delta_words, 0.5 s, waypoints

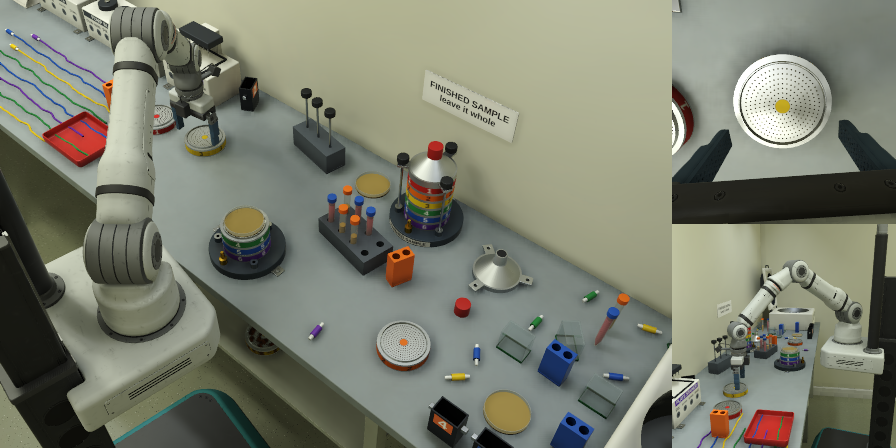R -358 1148 1425, 0 100 0, 83 0 -55, 110. Base. Camera 1203, 0 72 69, 100 0 0

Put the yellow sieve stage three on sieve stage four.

R right 13 down 35 away 18 tipaway 0 close 40 B500500500
